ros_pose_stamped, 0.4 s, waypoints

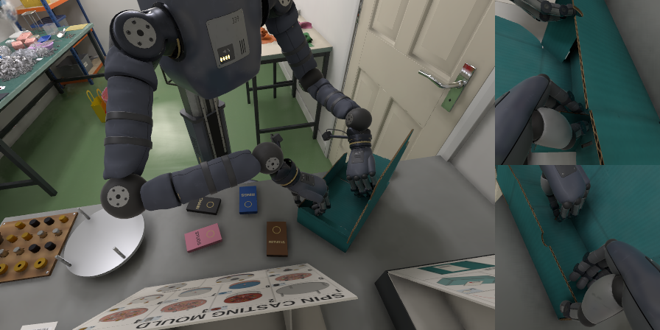R 457 -69 65, 5 2 -100, 77 64 5, 27, tips 16 18 125, 21 62 126, 4 58 125, -12 63 121, -25 61 109. L 535 96 19, 48 0 -88, -25 96 -14, 0, tips 17 -40 123, 21 -53 125, 2 -48 124, -12 -46 121, -27 -50 108. Base. Camera 643 -435 634, -54 45 -71, 70 70 -9
right_pose: {position: {x: 0.4570, y: -0.0685, z: 0.0647}, orientation: {x: 0.424, y: 0.905, z: 0.021, w: 0.017}}
right_gripper: {position: 0.0266}
right_thumb: {thumb_x: 0.0160, thumb_y: 0.0184, thumb_z: 0.1248}
right_index: {index_x: 0.0205, index_y: 0.0622, index_z: 0.1256}
right_middle: {middle_x: 0.0044, middle_y: 0.0577, middle_z: 0.1249}
right_ring: {ring_x: -0.0122, ring_y: 0.0633, ring_z: 0.1207}
right_little: {little_x: -0.0254, little_y: 0.0613, little_z: 0.1091}
left_pose: {position: {x: 0.5353, y: 0.0960, z: 0.0192}, orientation: {x: -0.142, y: 0.959, z: -0.038, w: 0.243}}
left_gripper: {position: 0.0000}
left_thumb: {thumb_x: 0.0170, thumb_y: -0.0399, thumb_z: 0.1234}
left_index: {index_x: 0.0215, index_y: -0.0528, index_z: 0.1250}
left_middle: {middle_x: 0.0021, middle_y: -0.0485, middle_z: 0.1243}
left_ring: {ring_x: -0.0120, ring_y: -0.0462, ring_z: 0.1205}
left_little: {little_x: -0.0272, little_y: -0.0502, little_z: 0.1083}
base: {forward: 0.0000, left: 0.0000, turn_left: 0.000}

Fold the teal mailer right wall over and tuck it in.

right_pose: {position: {x: 0.4611, y: -0.0785, z: 0.0558}, orientation: {x: 0.350, y: 0.937, z: 0.003, w: 0.003}}
right_gripper: {position: 0.0427}
right_thumb: {thumb_x: 0.0150, thumb_y: 0.0144, thumb_z: 0.1243}
right_index: {index_x: 0.0211, index_y: 0.0769, index_z: 0.1256}
right_middle: {middle_x: 0.0044, middle_y: 0.0751, middle_z: 0.1259}
right_ring: {ring_x: -0.0120, ring_y: 0.0738, ring_z: 0.1220}
right_little: {little_x: -0.0285, little_y: 0.0751, little_z: 0.1101}
left_pose: {position: {x: 0.5348, y: 0.0975, z: 0.0000}, orientation: {x: -0.139, y: 0.962, z: -0.029, w: 0.232}}
left_thumb: {thumb_x: 0.0204, thumb_y: -0.0743, thumb_z: 0.1046}
left_index: {index_x: 0.0190, index_y: -0.0334, index_z: 0.1157}
left_middle: {middle_x: 0.0047, middle_y: -0.0396, middle_z: 0.1193}
left_ring: {ring_x: -0.0114, ring_y: -0.0442, ring_z: 0.1193}
left_little: {little_x: -0.0273, little_y: -0.0499, little_z: 0.1086}
